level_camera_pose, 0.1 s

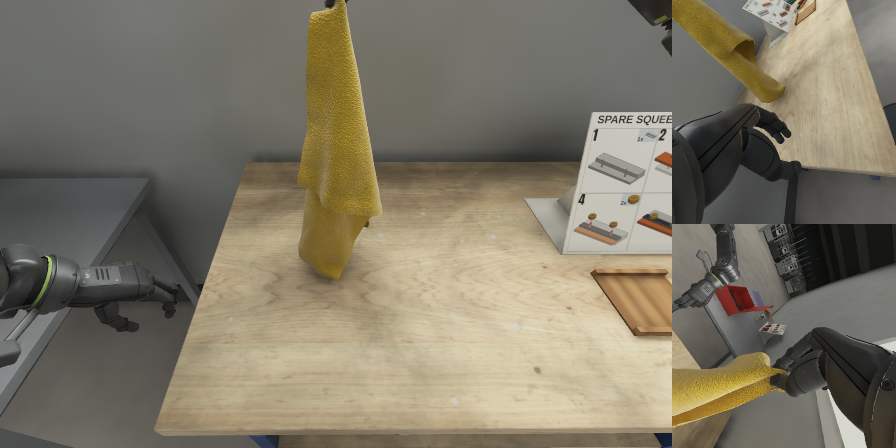R -5 63 424, -35 85 39, -93 -30 -19, 0, tips 14 28 105, 20 40 105, 5 39 105, -8 36 47, -18 35 43. L -270 409 208, 0 100 0, -82 0 -57, 34, tips 12 -16 104, 20 -62 105, 5 -62 105, -8 -34 56, -18 -33 50. Base. Head 0 46. Camera 1419, 0 72 70, 100 0 0
R499516356465585539407470481000t500500500i500500500m500500500r500500500l500500500 L433602302500600500418500443034t500500500i500500500m500500500r500500500l500500500 B500500500 E500500

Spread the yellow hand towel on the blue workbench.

R499515359454579541413470461000t503533483i494485492m498485490 Li500501500l499500499
